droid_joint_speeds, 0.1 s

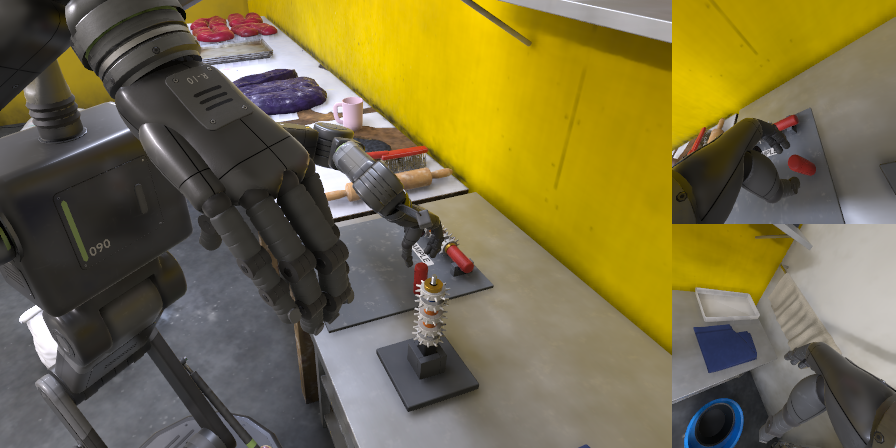R joints 124 22 -79 62 -98 97 -140, 551 -131 524, 0 0 -100, 100 0 0, 96, tips 15 -12 123, 21 106 124, 4 106 125, -13 107 122, -28 104 102. L joints 41 64 -41 115 36 -111 101, 415 424 113, 0 0 -100, -33 -94 0, 44, tips 15 -17 125, 23 -76 125, 6 -76 126, -10 -40 66, -21 -39 60. Torso joints 340. Base. Camera 750 -316 731, -50 67 -55, 82 58 -4

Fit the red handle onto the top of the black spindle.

[0.00, 0.00, 0.00, -0.01, 0.00, 0.00, -0.01, 0.00, 0.000, 0.000, 0.000, 0.000, 0.000, 0.000, 0.000, 0.000, 0.000, 0.000, 0.000, 0.000, 0.000, 0.000, 0.000, -0.05, 0.04, 0.01, 0.01, 0.01, 0.04, 0.03, 0.55, 0.000, 0.000, 0.000, 0.000, 0.000, 0.000, 0.000, 0.000, 0.000, 0.000, 0.000, 0.000, 0.000, 0.000, 0.000, 0.000, 0.000, 0.000, 0.00]
